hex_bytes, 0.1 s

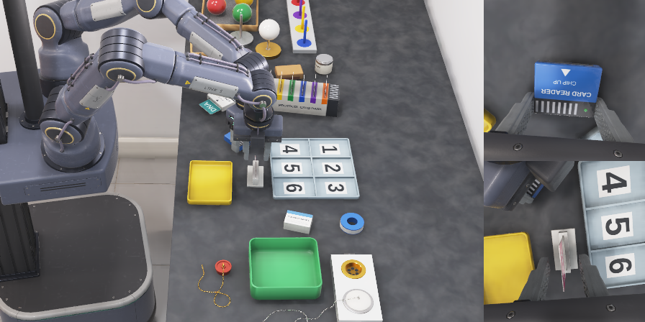R 66 1302 1424, 0 99 14, 100 0 -3, 36. L 45 1366 1548, 0 100 0, 72 0 69, 71. Camera 1380, 2 68 73, 100 -2 0

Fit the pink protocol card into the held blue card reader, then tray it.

800800800800800800FF7800800800800800800B8A
